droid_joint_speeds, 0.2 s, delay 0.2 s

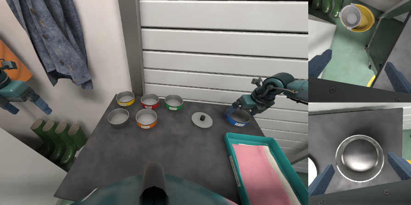R joints 90 70 -103 94 -97 65 -155, 498 -416 62, 24 -1 -97, 1 -100 1, 110. L joints 99 84 -90 107 -90 92 -158, 406 440 179, 12 1 -99, 0 -100 -1, 110. Torso joints 400. Base. Head 0 43. Camera 112 0 493, 73 0 -68, 0 -100 0

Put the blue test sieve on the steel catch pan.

[-0.10, -0.06, -0.02, -0.09, -0.02, -0.11, -0.01, 0.00, 0.00, 0.00, 0.00, 0.00, 0.00, 0.00, 0.00, 0.00, 0.000, 0.000, 0.000, 0.00, 0.00, 0.00]
